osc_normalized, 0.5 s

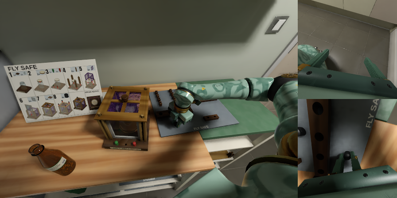R 384 -315 847, 0 1 -100, -99 -11 0, 20. L -97 336 468, -71 -1 -71, 12 98 -13, 110. Base. Head -27 44. Camera 149 -37 1351, 64 -32 -70, -45 -89 0

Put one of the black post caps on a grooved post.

[0.027, 0.022, 0.147, 0.000, 0.000, 0.000, 1.00, 0.000, 0.000, 0.000, 0.000, 0.000, 0.000, -1.00, 0.000, 0.000, 0.000, 0.000, 0.000]
